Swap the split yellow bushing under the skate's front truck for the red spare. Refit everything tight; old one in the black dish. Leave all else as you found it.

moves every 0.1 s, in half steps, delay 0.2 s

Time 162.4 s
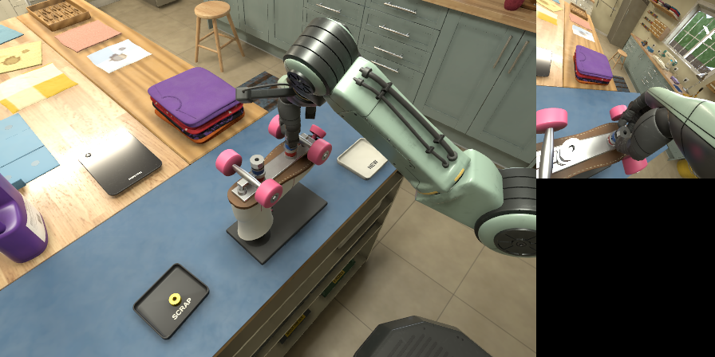C550 R506614375500600500504500600019t519536649i531574650m508574650r487551569e580599316

hold
Rt501499500i500502500m500501500
Rt501498500i500503500m500503500
Rt501495500i500506500m500506500r500499502
Rr500499506
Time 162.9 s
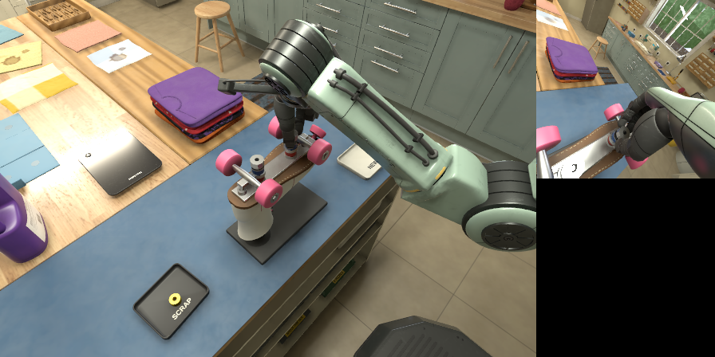C550 R506614375500600500521500598022t519534649i531576650m508575650r487552568e575597317

Rt500498500r500497508
R500500500500498500500r500498508
R500500500500484500500m500501500r500499506
R500500500500466500500i499500500r500500504
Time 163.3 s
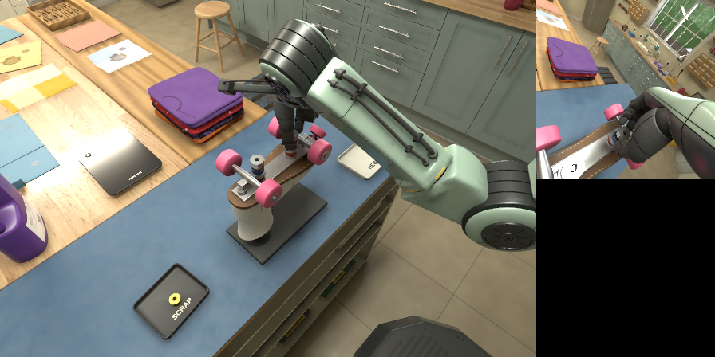C550 R506614375500600500521500598032t520530649i531581650m508581650r487550573e575597317

R502500499500446500500
R503498500500430500500
R503500500500422500500
R501500502498420501500
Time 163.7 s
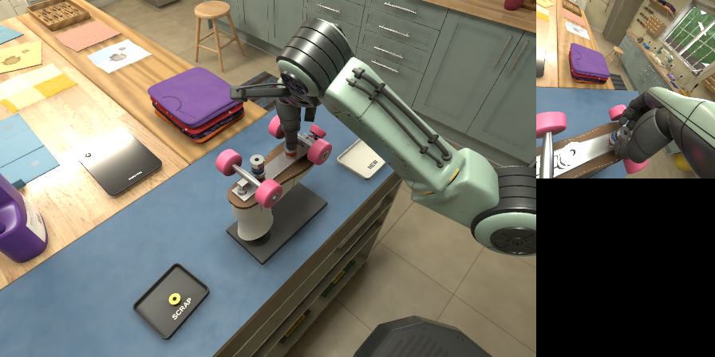C550 R506614375501600500489500599032t520530649i530581650m508582650r487549579e583600316

R500500500498422501500
R498500501500422503500
R500500500500424503500
R501500502498424501500
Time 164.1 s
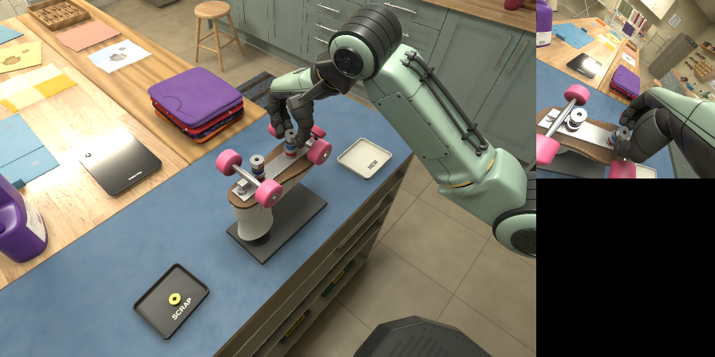C550 R506614374501600500434501575032t520530649i530581650m508582650r487549579e592603318

R501500502500422500500
R498500501498420501500
R500500500498420501500
R501500502498422501500
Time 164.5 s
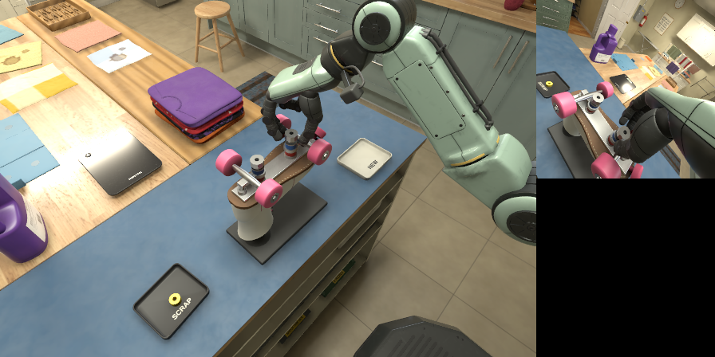C550 R506614375501600501405500532032t520531649i530581650m508582650r487549579e592602323

R501500502497420500500
R500498500499420498500t500502500i500498500m500499500
R498498501499432498500t500505500i500495500m500495500
R498500501499450498500t500506500i500494500
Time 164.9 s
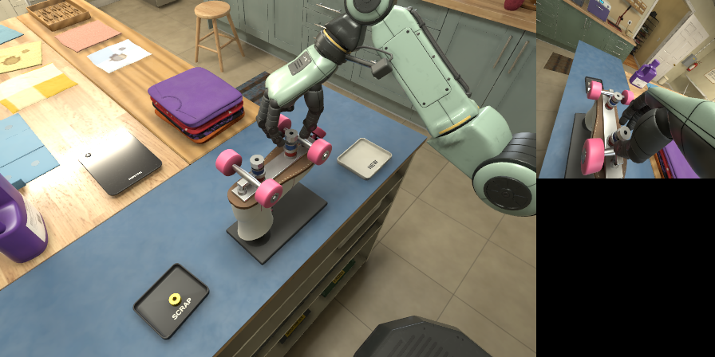C550 R506614375500600501407500465032t520531649i530581650m508582650r487549579e585595336

R500500500497470500500t500506500i500494500m500495500
Rt500507498i500496499m500496499
R502498499500512500500t502519494i499491497m499492497r500500497
R500500500500530500500t503527490i498488495m499489495
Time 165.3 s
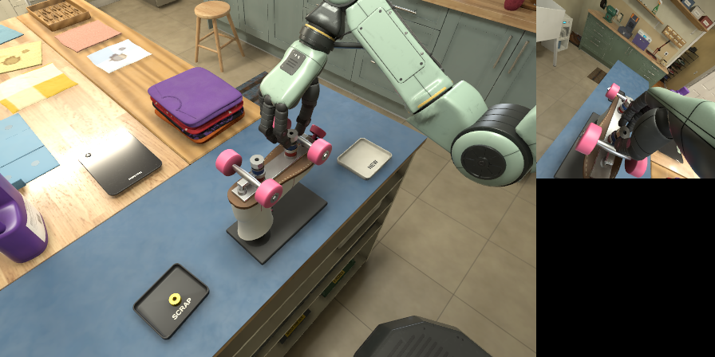C550 R506614375500600500423500436021t520535649i530575650m508576650r487549579e580591341

R500500500500550500500t503524492i498489496m499491496r500500496
R499498498500570500500i498488496m500491496r500500497
R499498498502578499500r500500497
R499498498503580500500t503521493i498489497m500492497r500500497
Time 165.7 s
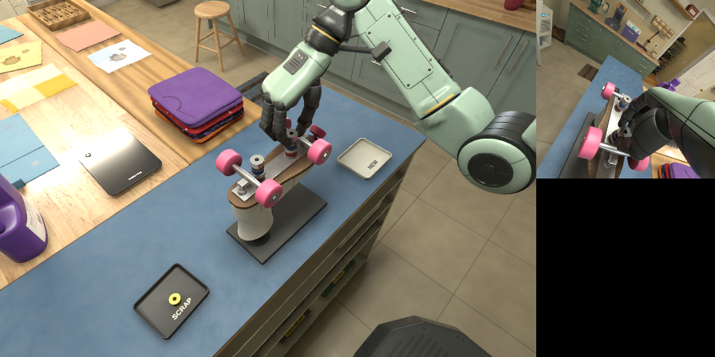C550 R507614375500600499408500461016t519539648i531574649m507573649r487549576e586596335

R499498498501580502500t502520494r500501497
R499498498501580502500t502518494i499490497m500494498r500501497
R498498501500580500500t502517495i499491497r500501497
R498498501502578499500t502514496i499493498m500495498r500501497
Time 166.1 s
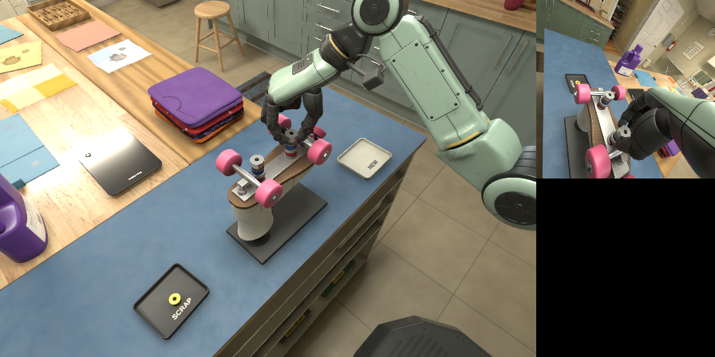C550 R507614375500600499402500521016t519538648i530574650m508573649r487549572e592602323

R497498500502576499500t502512496i498494498m500496498r500501497
R498498501502576499500t502511497i499495498m500497499
R498498501502576499500t502510497m500498499r500501499
R498498501502578499500t502512497i499494498m500497499
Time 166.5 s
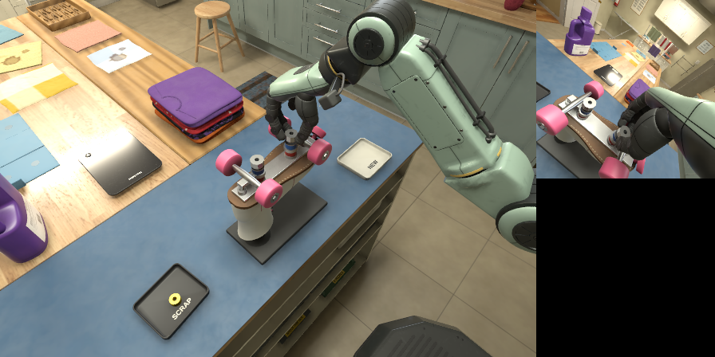C550 R506614375500600499431500573017t519538648i531574650m508574649r487551568e591603317

R498498501502580499500t502514496i498493498m500496498
R498498501502580499500t502516495i498492498m500495498
R500498503502572499500t501508498i499496499m500497499
R501498502499554498500t500499500i501500500m500500501
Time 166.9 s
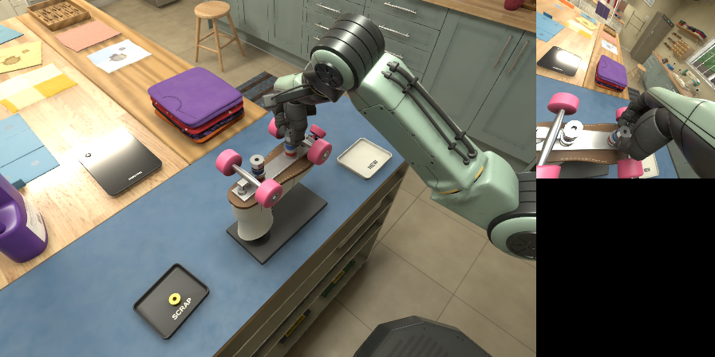C550 R506614374500600500478500597017t519538648i531574649m508574649r487551568e585601316

R501498502499534498500i501501500m500501500
Ri500501500m500501500
R500500500499494498500t501500500i500502500m500502500
R500500500499474498500t501500500m500502500
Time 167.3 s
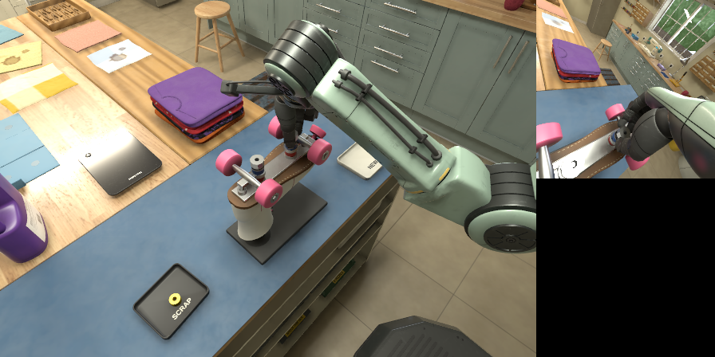C550 R506614375499600500521500598020t518535649i532574650m508574649r487551568e575597317

R500500500500454500500t501496500i500505500m500505500r500500501
R503500500500434500500t501495500i500505500m500505500r500498505
R503500500500424500500r500499506
R502500499501420502500t500498500i499502500m500502500r500499506
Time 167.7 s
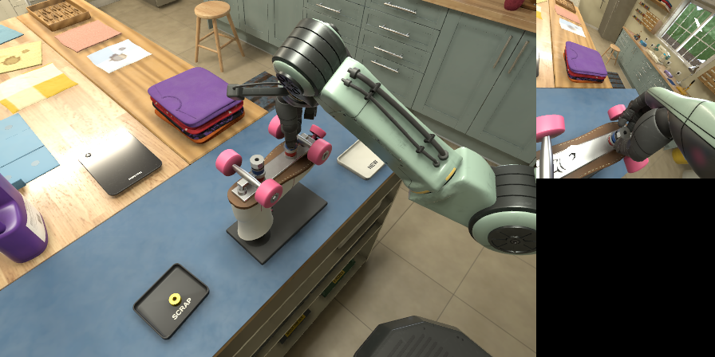C550 R506614375500600500495500600026t519533649i531578650m508578649r487551568e582600316

R500500500500420503500m500501500r500499506
R500500500498422501500r500499506
R500502500500424500500i500501500r500499504
R500500500500424500500t500501500
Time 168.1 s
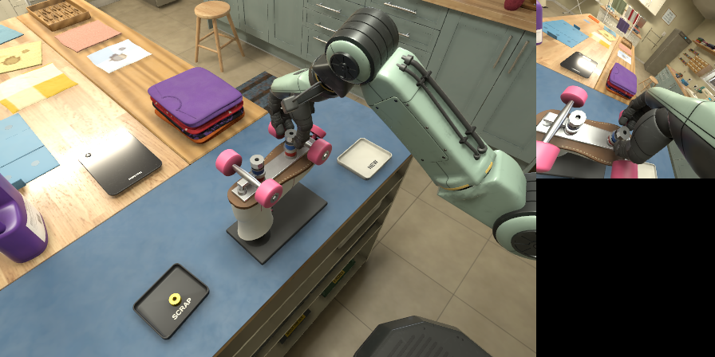C550 R506614375500600500439500579032t520530649i531581650m508581649r487549576e591603317

R500500500498422501500
R501500502498420501500r500500501
R501500502498420501500
R498500501497420500500
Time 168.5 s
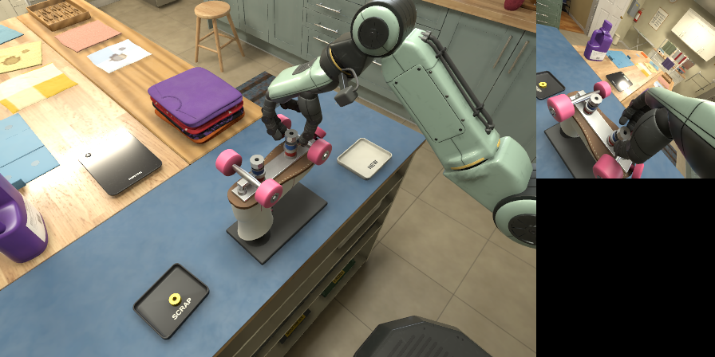C550 R506614375500600501405500531032t520531649i531582650m508581649r487549579e592602324

R500500500497420500500
R500500500497420500500
R500500500500426500500t500503500i500498500m500498500
R500498500500442500500t500505500i500496500m500496500
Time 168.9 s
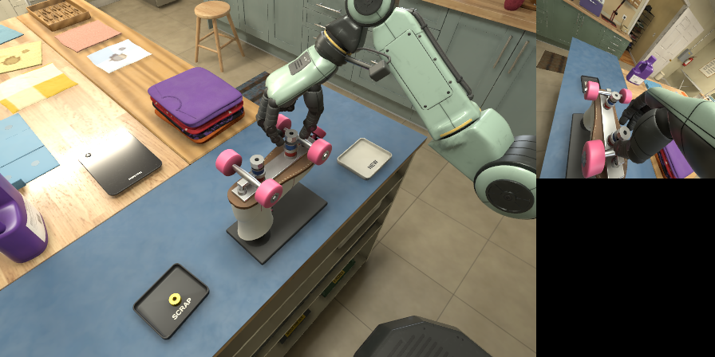C550 R506614375500600501402500478032t520531649i531582650m508581649r487549580e588598332

R501498502497462500500i500496500
R501498502497482500500t500504500i500496500m500496500
R502500499t499504500i500496500m500496500
Rt500508498i500497499m500498499r500500499
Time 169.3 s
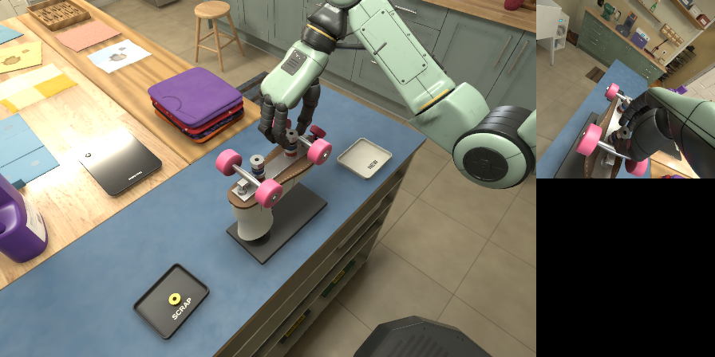C550 R506614375499600500422500438024t520535649i531579650m508578649r487549580e581592341

Rt502522492i499491497m500492496r500500496
R499500498502506499500t504531488i498487495m499487494
R499498498500522500500t504530488r500500496
R497498497500542500500t504531487i498486495m499486494r500500497
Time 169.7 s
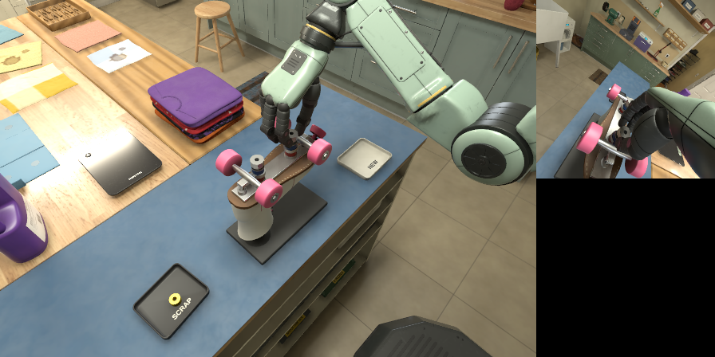C550 R507614375500600500423500436018t519538648i531575649m508575649r487549579e581591341

R497498497500562500500t503530487i498487495m500488494r500500497
R496498498500576500500t503530488i497486496m500486495r500500497
R496498498501582502500t503528489i497487496m500487495r500501497
R496498498501582502500t503526490i498488496m499489495r500501497
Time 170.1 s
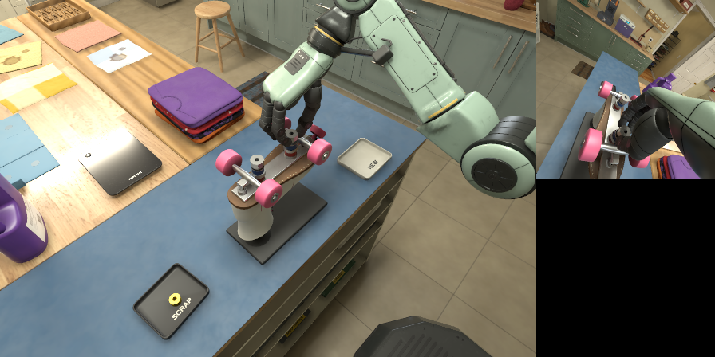C550 R507614375500600499405500469015t520540648i531574649m508574648r487549573e587597333

R497498500500580500500t502523492i498490497m500491496r500501497
R497498500500580500500t502519494i499492498m500493497r500501497
R497498500503580500500t501517495i498493498m500494498
R497498500503578500500t501515495i499494498m500495498r500501498
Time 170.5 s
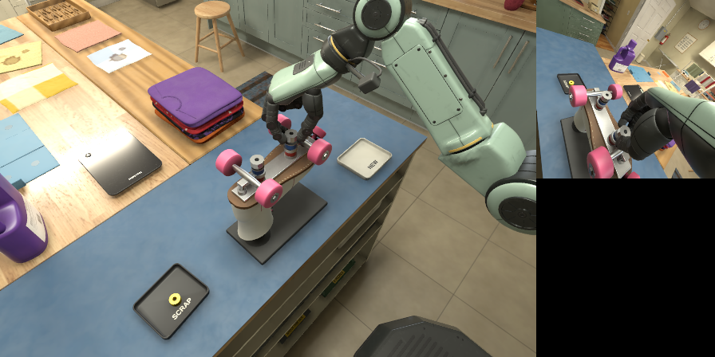C550 R507614375500600499403501523015t520539648i531574649m507573648r487550570e592601325

R498498501503578500500t501513496i499495498
R498500501502578499500i499496499m500496499
R498498501500578500500t501515496i499495498m500495498
R500498503500580500500t502518494i498492498m500493497
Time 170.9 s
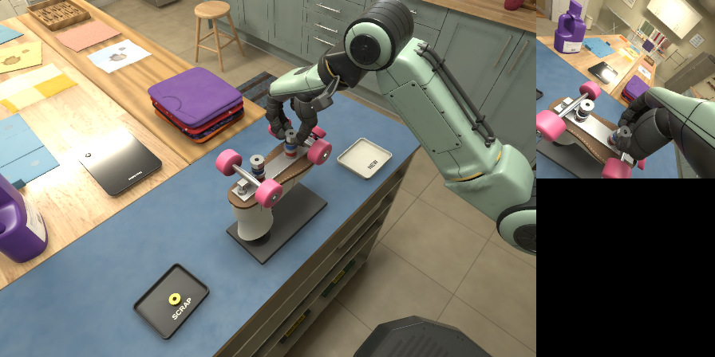C550 R506614374500600500438500578016t520538648i531574649m508574649r487551567e590603316

R500500503502582499500t502519494m500492497
R500498503502578499500t501514496i499494498m500495498
R500498503502562499500t500504499i500499499m500499500
R500498503502544499500t500499500i500501500m500501500
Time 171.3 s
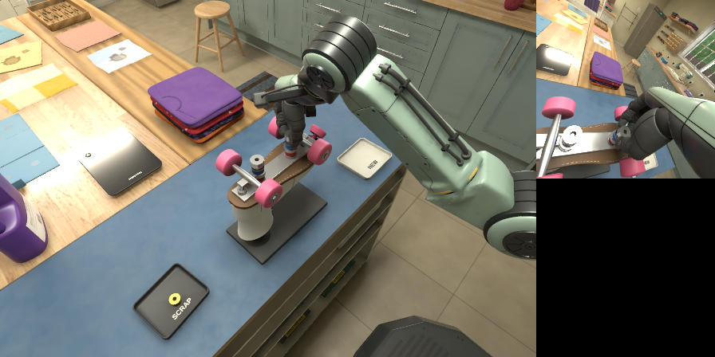C550 R506614374500600500494500600016t520538648i531574649m508574649r487551567e580599316

R501498502500524500500m500501500
R501500502500502500500t501500500i500502500m500501500
R501500502500482500500t501500500m500502500
R500500500500464500500t501498500i500504500m500504500
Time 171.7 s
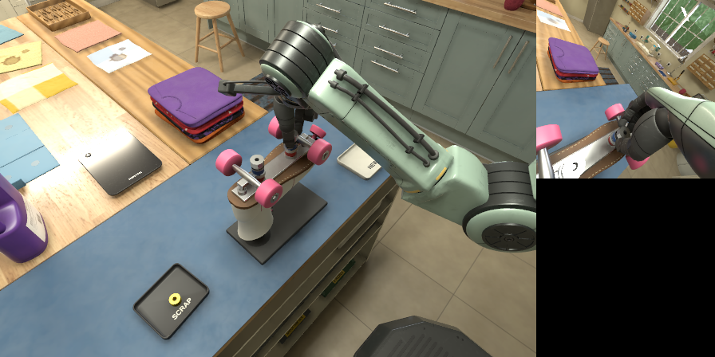C550 R506614375500600500521500598020t519536649i531575649m508575649r487551567e575597317

R500500500499442498500t500495499i500505500m500505500r500499504
R501500502500426500500t500495500i500504501m500504501r500499506
R503500500501420502500t500497500m500503501r500499506
R503500500500420500500i500501501r500499507
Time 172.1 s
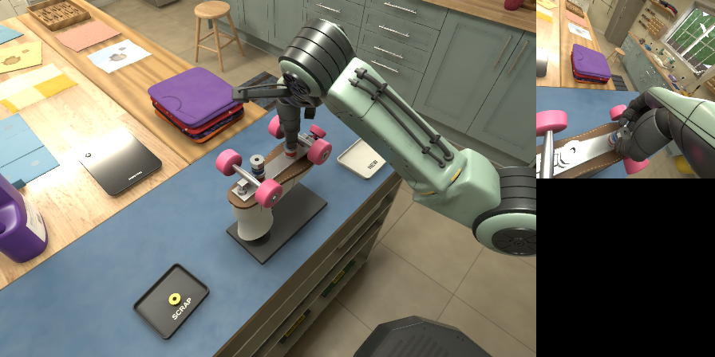C550 R506614375501600500494500600026t520534648i531579649m508579649r487551568e581599316

R500500500498422501500r500499506
R500500500498424501500r500499505
R500500500500424503500
R500500500498424501500
